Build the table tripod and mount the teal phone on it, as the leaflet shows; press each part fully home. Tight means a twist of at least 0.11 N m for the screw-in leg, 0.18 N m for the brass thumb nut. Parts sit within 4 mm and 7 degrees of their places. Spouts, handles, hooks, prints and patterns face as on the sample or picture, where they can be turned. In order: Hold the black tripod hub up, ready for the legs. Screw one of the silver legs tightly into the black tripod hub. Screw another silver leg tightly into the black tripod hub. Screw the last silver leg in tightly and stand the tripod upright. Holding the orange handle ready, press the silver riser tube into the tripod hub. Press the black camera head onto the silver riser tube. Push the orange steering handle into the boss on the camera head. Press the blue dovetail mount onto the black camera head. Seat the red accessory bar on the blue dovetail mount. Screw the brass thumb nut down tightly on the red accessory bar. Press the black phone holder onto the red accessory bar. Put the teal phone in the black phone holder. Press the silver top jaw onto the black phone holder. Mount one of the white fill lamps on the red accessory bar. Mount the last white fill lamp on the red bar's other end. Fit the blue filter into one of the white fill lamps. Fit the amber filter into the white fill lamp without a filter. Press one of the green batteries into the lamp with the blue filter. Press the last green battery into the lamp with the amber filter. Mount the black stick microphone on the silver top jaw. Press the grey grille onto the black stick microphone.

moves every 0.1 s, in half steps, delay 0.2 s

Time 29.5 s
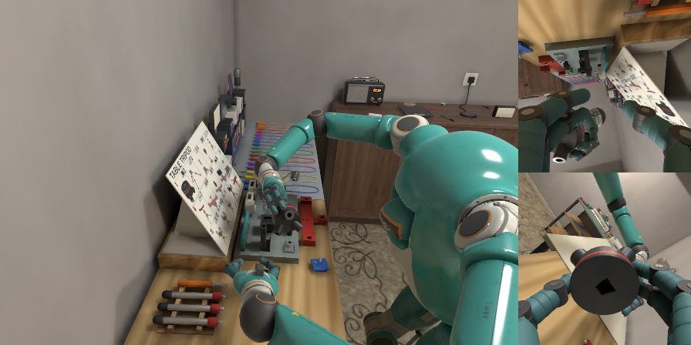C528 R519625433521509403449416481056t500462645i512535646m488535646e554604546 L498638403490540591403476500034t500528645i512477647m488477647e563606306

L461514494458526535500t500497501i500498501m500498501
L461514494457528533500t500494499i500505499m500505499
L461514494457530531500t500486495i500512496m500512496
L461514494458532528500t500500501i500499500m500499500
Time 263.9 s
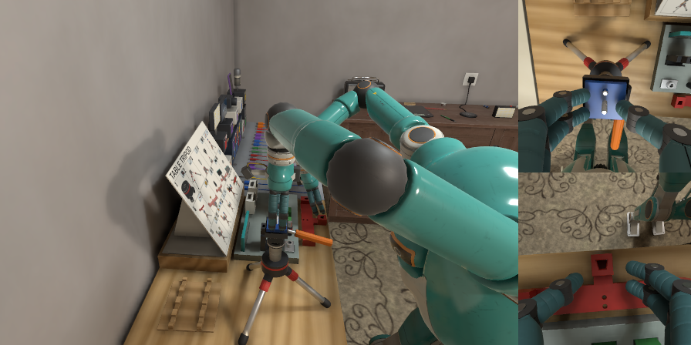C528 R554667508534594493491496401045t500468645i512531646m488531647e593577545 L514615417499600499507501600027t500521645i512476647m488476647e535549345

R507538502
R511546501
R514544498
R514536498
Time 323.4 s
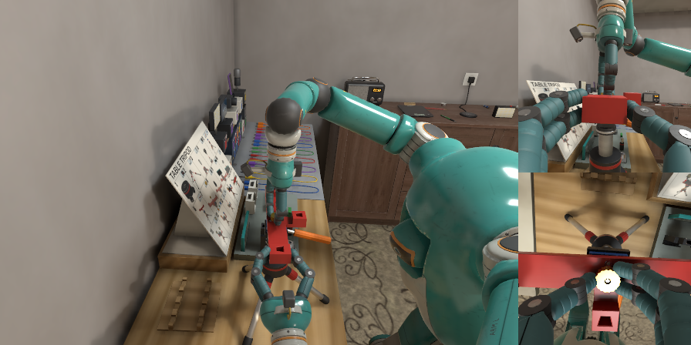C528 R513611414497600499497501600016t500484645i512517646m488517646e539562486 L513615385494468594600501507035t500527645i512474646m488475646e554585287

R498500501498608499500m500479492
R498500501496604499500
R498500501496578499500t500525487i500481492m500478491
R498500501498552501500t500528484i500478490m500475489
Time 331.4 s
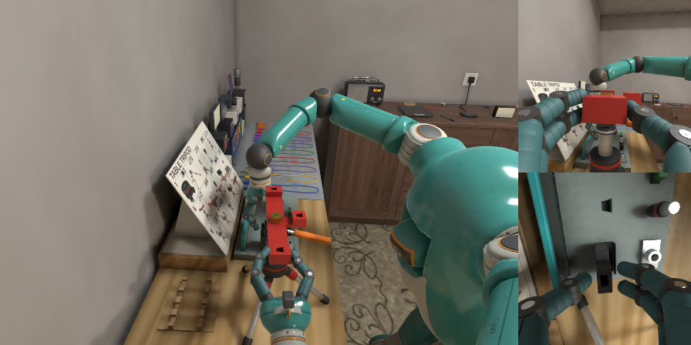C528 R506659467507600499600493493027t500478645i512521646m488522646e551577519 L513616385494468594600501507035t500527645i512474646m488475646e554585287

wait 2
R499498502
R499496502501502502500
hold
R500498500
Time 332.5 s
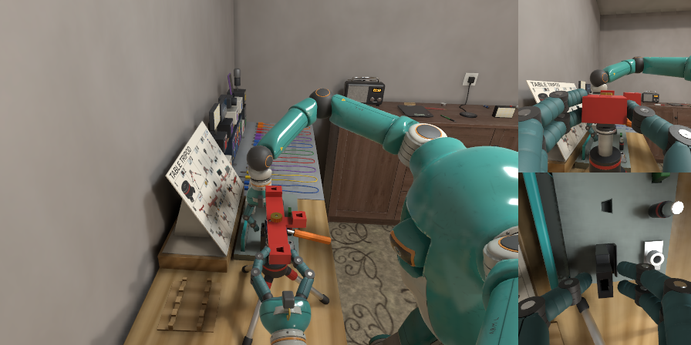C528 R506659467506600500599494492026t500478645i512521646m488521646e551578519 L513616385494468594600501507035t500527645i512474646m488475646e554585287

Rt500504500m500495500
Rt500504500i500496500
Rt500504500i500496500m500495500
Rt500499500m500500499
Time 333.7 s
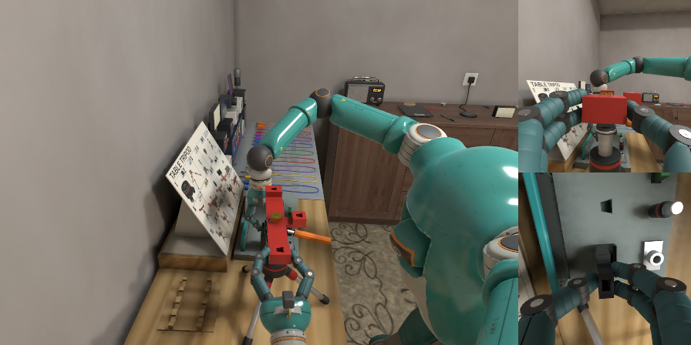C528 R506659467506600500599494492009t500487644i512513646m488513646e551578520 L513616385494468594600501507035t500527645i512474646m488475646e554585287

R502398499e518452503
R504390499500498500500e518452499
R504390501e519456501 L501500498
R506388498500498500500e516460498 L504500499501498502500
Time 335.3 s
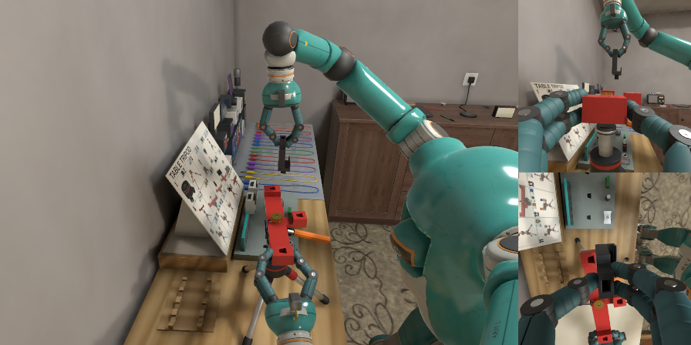C528 R517580449507600500600493498009t500487644i512513646m488513646e557543504 L515616385490466594599502511035t500527645i512474646m488475646e555586286

R518480395e485480417
R516498394e485488419
R512522411e486498437
R508544442
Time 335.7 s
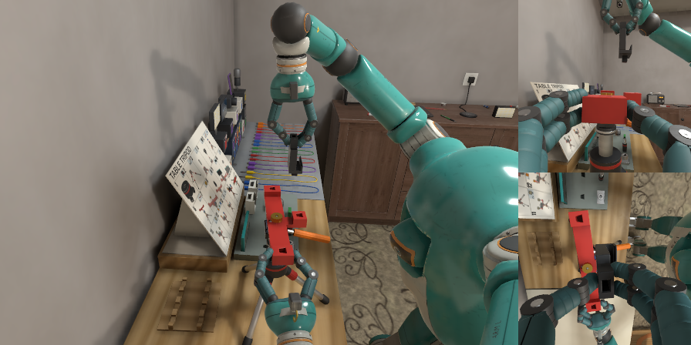C528 R521570428508600501600492501009t500487644i512513646m488513646e553537486 L515616385490466594599502511035t500527645i512474646m488475646e555586286

R504552470498498501500
R501546489
R499530498
hold
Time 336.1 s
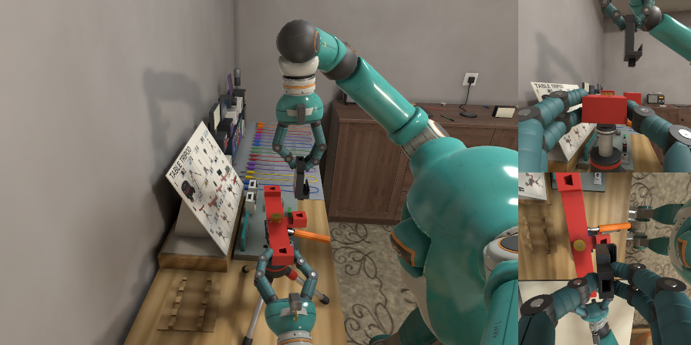C528 R524578412508600501600492502009t500487644i512513646m488513646e550538477 L515616385490466594599502511035t500527645i512474646m488475646e555586286

hold
hold
R503512510
R502524516500498500500
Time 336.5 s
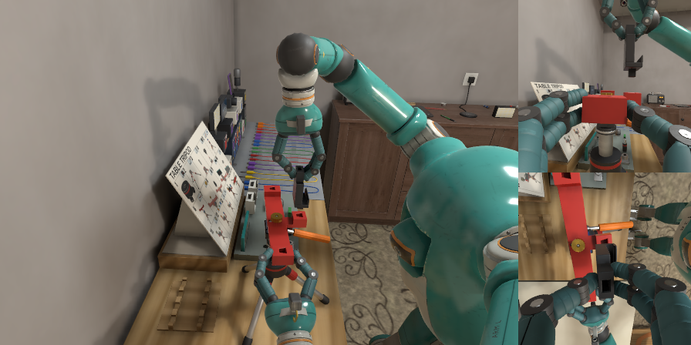C528 R524581411508600500600492502009t500487644i512513646m488513646e549540478 L515616385490466594599502511035t500527645i512474646m488475646e555586286

R502528520500496500500
R503526518498494499500
R503522512
R501516504
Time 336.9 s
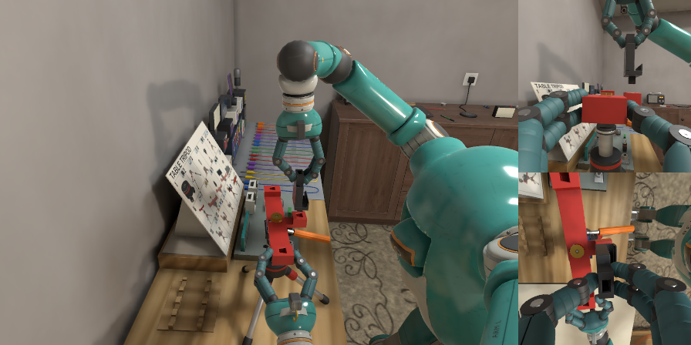C528 R524585414507600500600493504009t500487644i512513646m488513646e549541482 L515616385490466594599502511035t500527645i512474646m488475646e555586286

R500512500
R500512500
hold
hold
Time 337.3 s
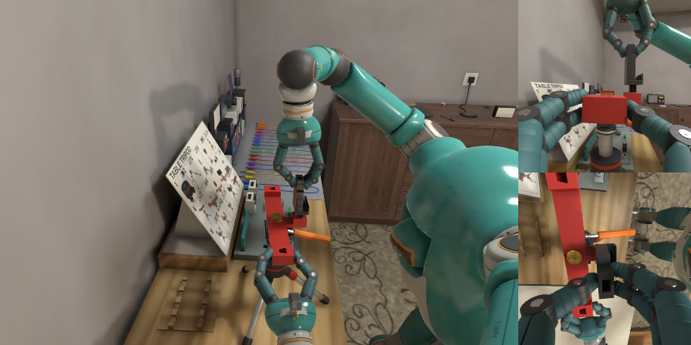C528 R524589416508600499600492505009t500487644i512513646m488513646e548543485 L515616385490466594599502511035t500527645i512474646m488475646e555586286

R500502500
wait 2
R500504500
R500508500t500530482m500472486
R498512501
R498514501
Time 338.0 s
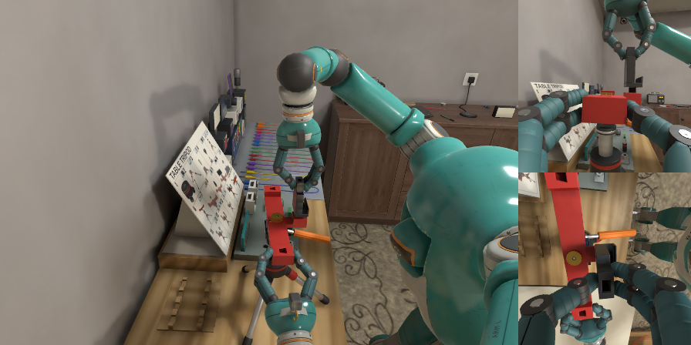C528 R524590416508600499600492505009t500487644i512513646m488513646e548544485 L515616385491466594599502511035t500527645i512474646m488475646e555586286

R500516500
R500516500
R500518500
R500520500502500499500
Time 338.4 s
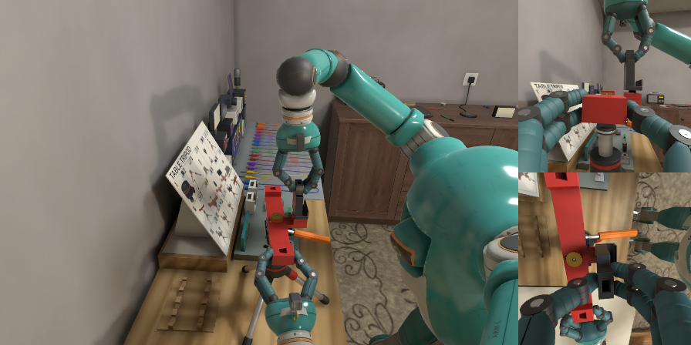C528 R524592415508600499600492505009t500487644i512513645m488513646e548544485 L515616385491466594599502511035t500527645i512474646m488475646e555586286

R500522500
R499526502
R499528502t500531480i500475488m500473486
R499528502
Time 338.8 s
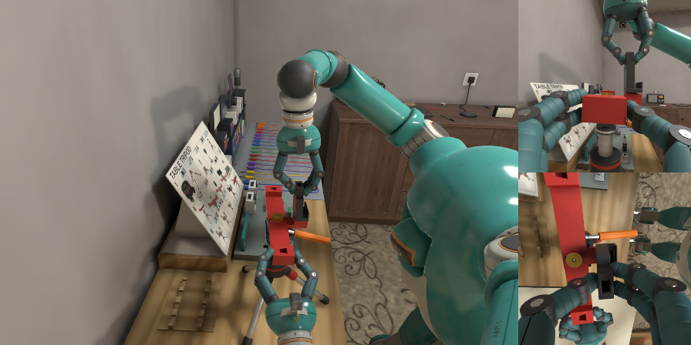C528 R524594415508600500600492505008t500487644i512513645m488513646e547545485 L515616385491466594599503511035t500527645i512474646m488475646e555586286

R496532501
R496536501
R496500501500500500500 L496502501500500500500
hold
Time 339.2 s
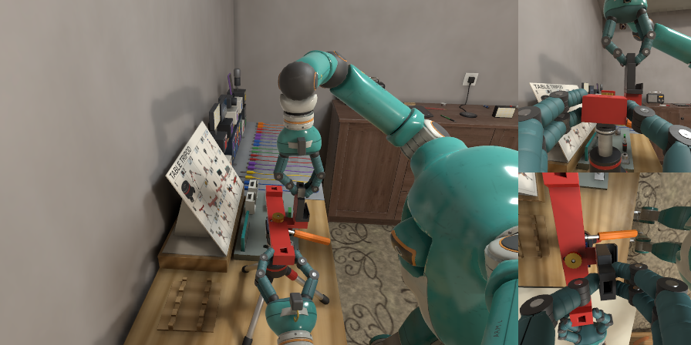C528 R525594415507600499600493505008t500489642i512514645m488514646e547545486 L515616385491466594599503511035t500527645i512474646m488475646e555586286

hold
L500500500
hold
hold
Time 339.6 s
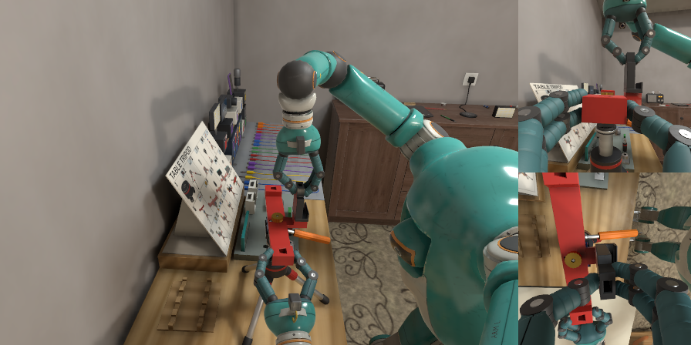C528 R525594415508600499600492506008t500488643i512514646m488514646e547545486 L515616385492466594599503510035t500527645i512474646m488475646e555586286

R496504501504500499500
R494504500504500501500
hold
Rt500523488i500480492m500478491
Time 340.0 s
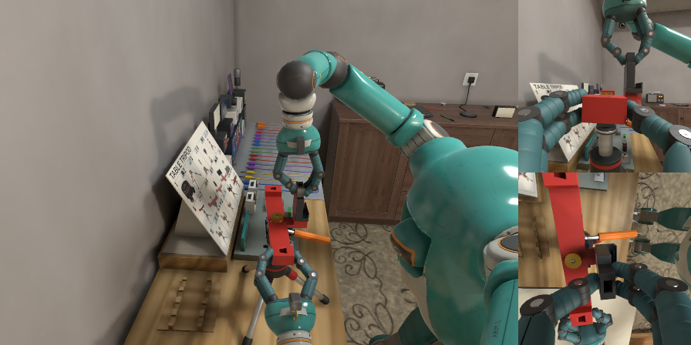C528 R524594415508600500600492505008t500489643i512514646m488514646e547545485 L515616385491466594599503510035t500527645i512474646m488475646e555586286

Rt500508497i500493498m500492498
Rt500499500i500501500m500501500
Rt500498500i500502500m500502500
Rt500497500i500503500m500503500
Rt500496500i500503500m500503500
Ri500503500
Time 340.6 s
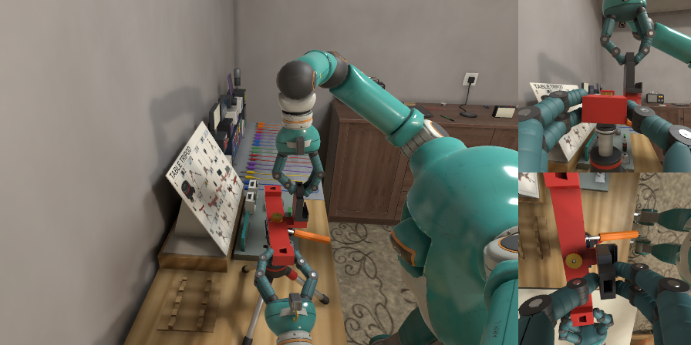C528 R524594415508600501600492505013t500487643i512517646m488516646e547545484 L515616385491466594599503510035t500527645i512474646m488475646e555586286

Rt500499500i500502500
Rt500498501m500502500
Rt500496501i500501500m500502500
Rt500495501i500501500m500502500
Rt500496501
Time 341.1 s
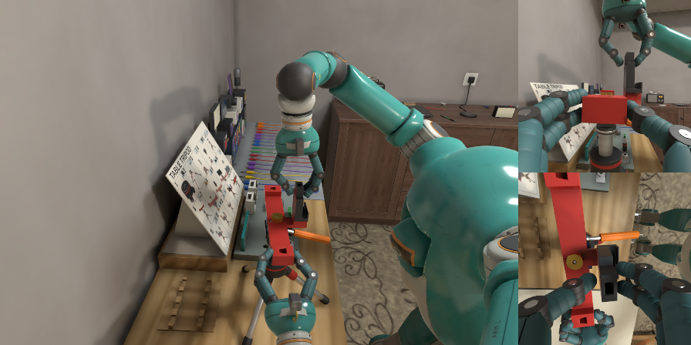C528 R524594415507600501600493505020t500483644i512520646m488520647e547545484 L515616385491466594599503510035t500527645i512474646m488475646e555586286

hold
Ri500501500
hold
R500498500
R500480500
R497462505t500499500
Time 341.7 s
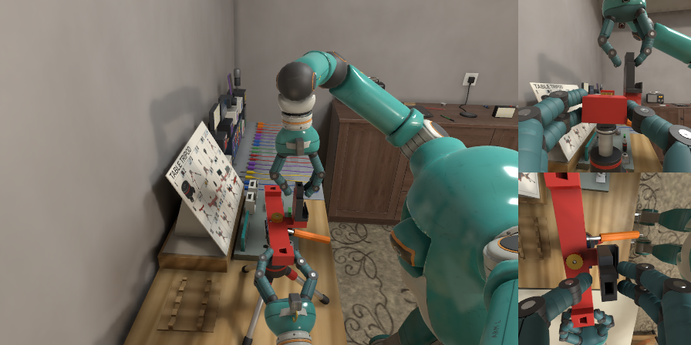C528 R524594415507600501600493505026t500478645i512521646m488521647e547545484 L515616385491466594599503510035t500527645i512474646m488475646e555586286

R487458529t500504499i500497499m500496499
R473466560500502500500t500501500i500498500m500498500
R463492581t500506499i500496499m500495499
R459518591499502498500t500500501i500499501m500500501
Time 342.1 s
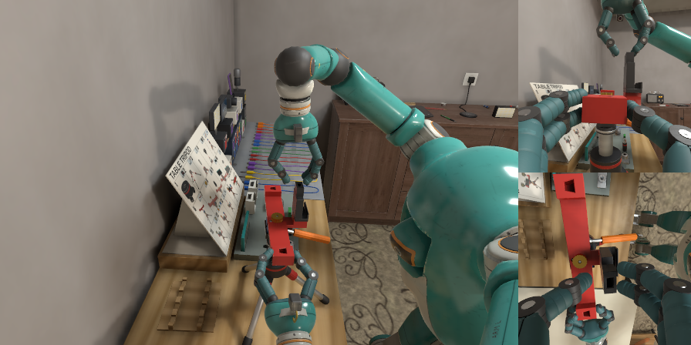C528 R522587419507600501600493505024t500479645i512521646m488520646e548543485 L515616385491466594599503510035t500527645i512474646m488475646e555586286

R459538591501504498500t500505499i500496499m500496499
R460548588500504500500t500498501i500501501m500502501
R461558584500504500500e511528555
R463562581500504500500
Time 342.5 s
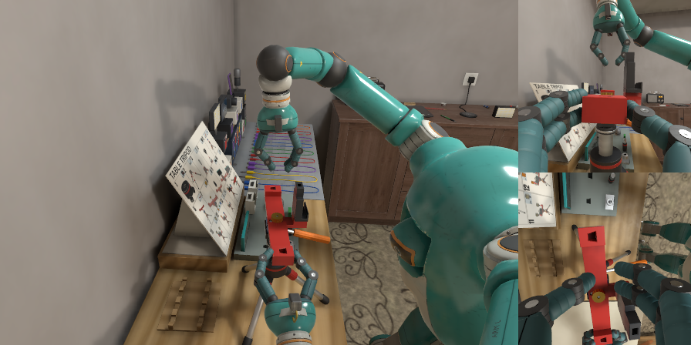C528 R513591438508600500600492503018t500482645i512518646m488517646e550548497 L515616385491466594599503510035t500527645i512474646m488475646e555586286

R465566576500504500500m500501500
R467570574502504499500t500499500
R466574572502504499500
R470576569500504500500
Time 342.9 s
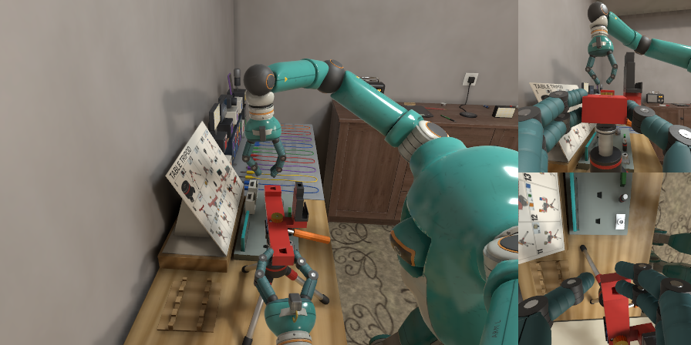C528 R506605455508600500600492500022t500480645i512519647m488519647e552555508 L515616385491466594599503510035t500527645i512474646m488475646e555586286

R471580566500506500500
R472580564
R472584562500504500500
R473586560500504500500
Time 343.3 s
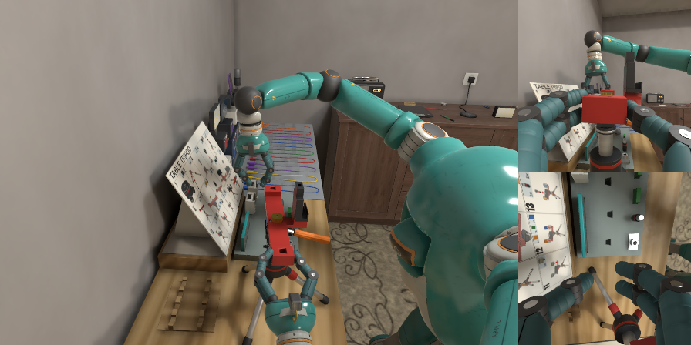C528 R499621470509600500600491496022t500480645i512519647m488519647e553563516 L515616385491466594599503510035t500527645i512474646m488475646e555586286

R477588557500504500500e497538513
R477590552500504500500e496534507
R481590545
R486586537
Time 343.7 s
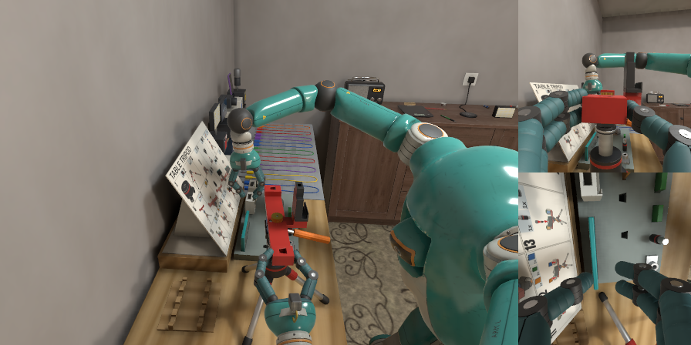C528 R494640483510600499599490494022t500479645i512519647m488519647e553572520 L515616385491466594599503510035t500527645i512474646m488475646e555586286

R494576523
R500560508
R504548499
R506540498
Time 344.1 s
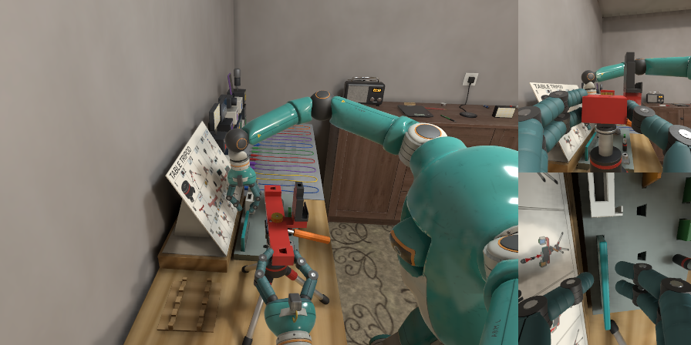C528 R491657489510600499599490493022t500479645i512519647m488519647e552580520 L515616385491466594599503510035t500527645i512474646m488475646e555586286

R504534499
R502528499
R502516499
hold
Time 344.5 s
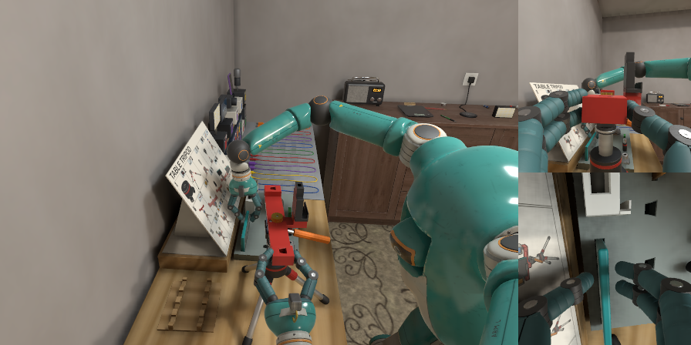C528 R492666489510600499599490493022t500479645i512519647m488519647e551584520 L515616385491466594599503510035t500527645i512474646m488475646e555586286

R500500500
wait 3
R500498500501502502500
hold
hold
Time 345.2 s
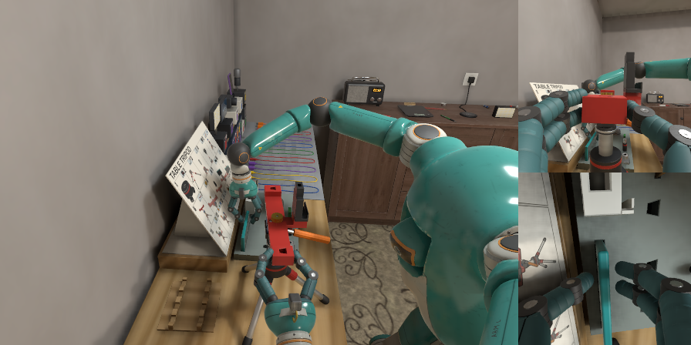C528 R492667489509600499599491493022t500479645i512519647m488519647e551585520 L515616385491466594599503510035t500527645i512474646m488475646e555586286

hold
Rt500505500i500495500m500495500
hold
Ri500495500m500495500
Rt500505500i500495500m500495500
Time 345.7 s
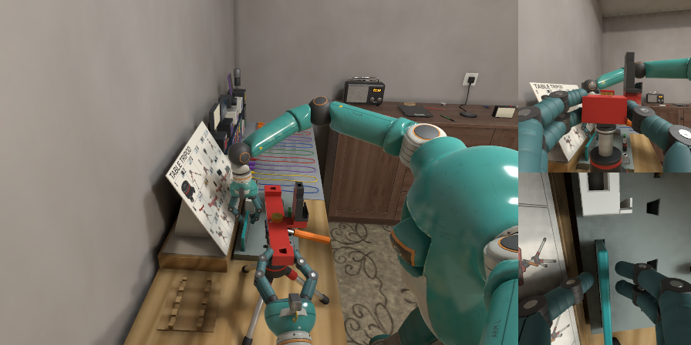C528 R492666489509600499599491492021t500480645i512519647m488519647e551585521 L515616385491466594599503510035t500527645i512474646m488475646e555586286

Rt500505500i500495500m500495500
Rt500505500i500495500m500495500
Rt500501500i500494500m500494500
Rt500505498i500496498m500496498
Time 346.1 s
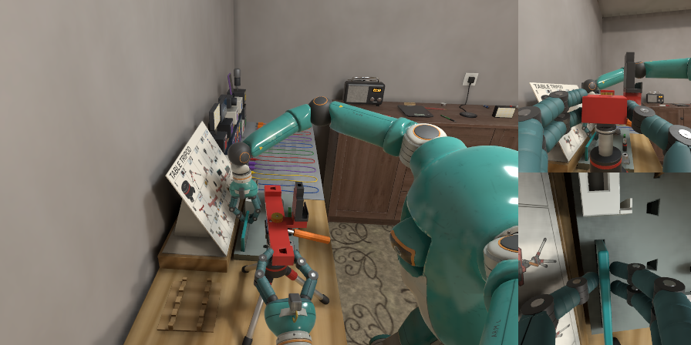C528 R492666489509600499599491492009t500486645i512513647m488512647e551585521 L515616385491466594599503510035t500527645i512474646m488475646e555586286

Rt500515493i500489495m500489495
Rt500525487i500483491m500483491
R500490500t500526485i500481490m500481490
R500470500i500480490m500480490
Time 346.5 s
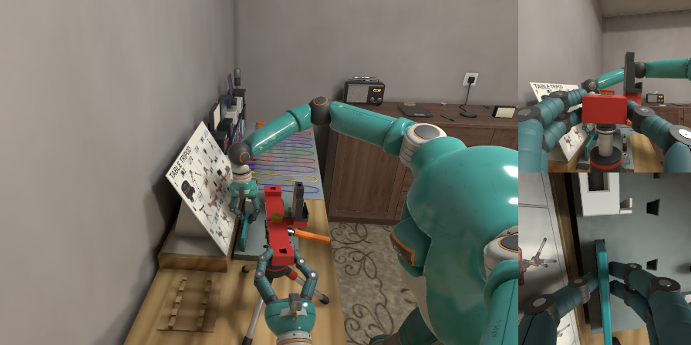C528 R492666489509600499599491492006t500487646i512510647m488510647e551585521 L515616385491466594599503510035t500527645i512474646m488475646e555586286

R507442496t500525486
R522420490
R542410478
R560416469500498500500e536450523
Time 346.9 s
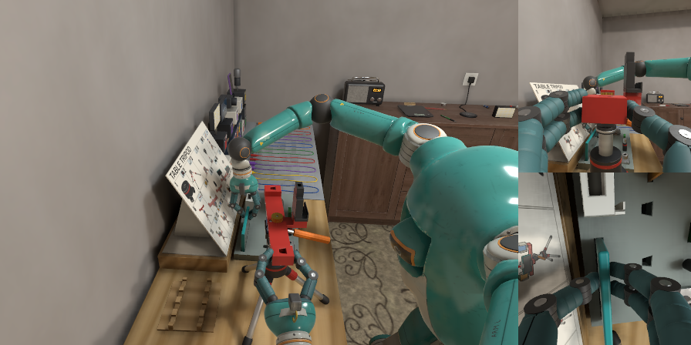C528 R493660489509600500599491492004t500489645i512510646m488510646e553582522 L515616385491466594599503510035t500527645i512474646m488475646e555586286

R570426461e538452523
R575430458498496499500e539460520
R572430455498496499500e531466514
R573430450500496500500e524464506
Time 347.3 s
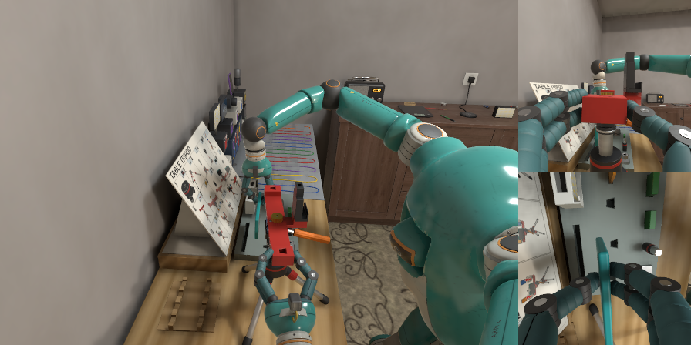C528 R504643483508600500599492493004t500489645i512510646m488510646e560572526 L515616385491466594599503510035t500527645i512474646m488475646e555586286

R570432447500496500500
R568432446500496500500
R563430443
R560428439498496499500
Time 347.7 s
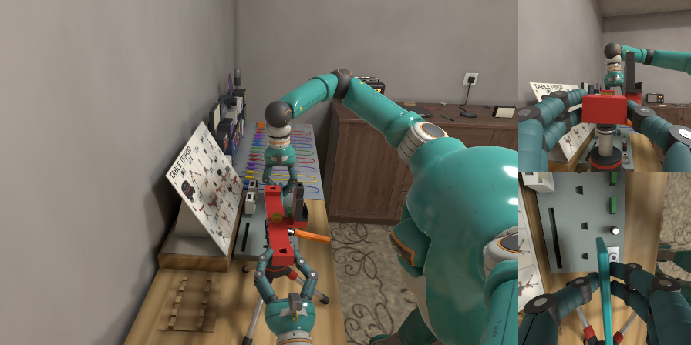C528 R520628472507600500600493496004t500489645i512510646m488510646e566564528 L515616385491466594599503510035t500527645i512474646m488475646e555586286

R553426437498496499500
R546424433500496500500
R536422429500496500500
R527422428500496500500e480450445
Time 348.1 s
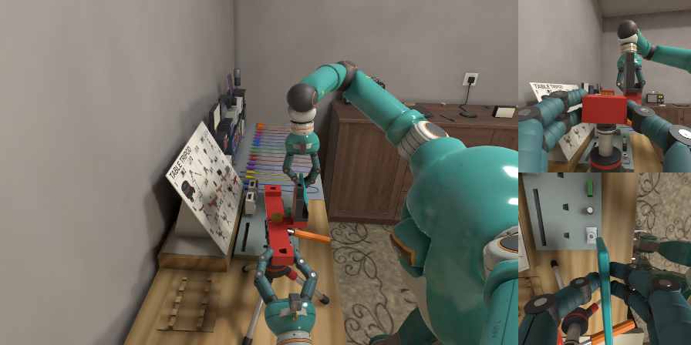C528 R533613460507600500600493499004t500489645i512510646m488510646e566557525 L515616385491466594599503510035t500527645i512474646m488475646e555586286

R514420425
R499420423498496501500
R481424426
R463430427
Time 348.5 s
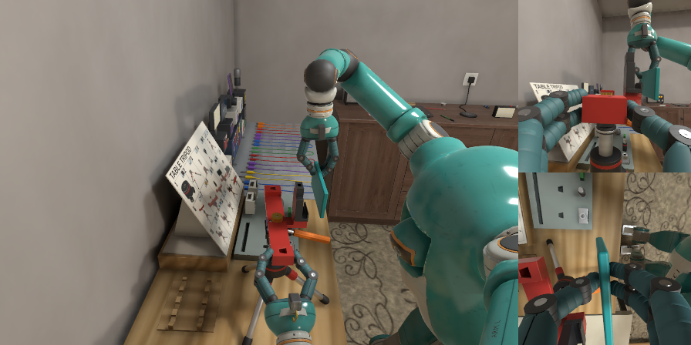C528 R539596444506600501600494501004t500489645i512510646m488510646e562547514 L515616385491466594599503510035t500527645i512474646m488475646e555586286

R453450436500498500500
R451476452
R463502471
R482522488
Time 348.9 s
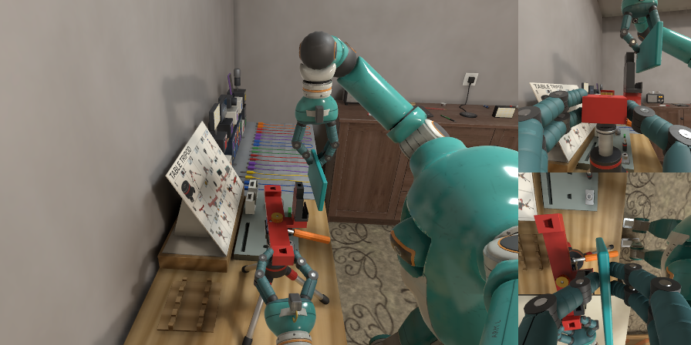C528 R533582429506600501600494503004t500489645i512510646m488510646e555541497 L515616385491466594599503510035t500527645i512474646m488475646e555586286

R496524499
hold
hold
hold
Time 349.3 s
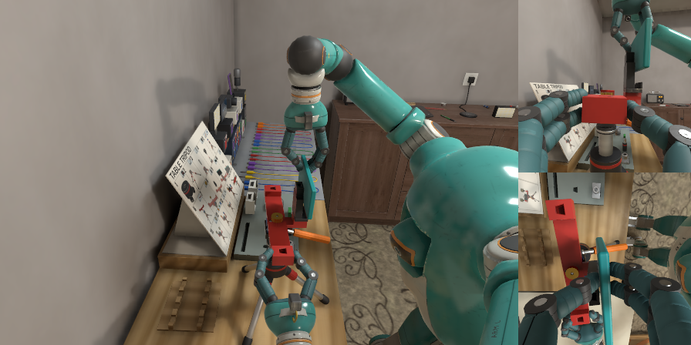C528 R528584425506600501600494503004t500489645i512510646m488510646e552542493 L515616385491466594599503510035t500527645i512474646m488475646e555586286

R499510498499500502500e504498505
R499522498497500505500e504498507
R498522501499500504500e500504508
R499516502e497506505
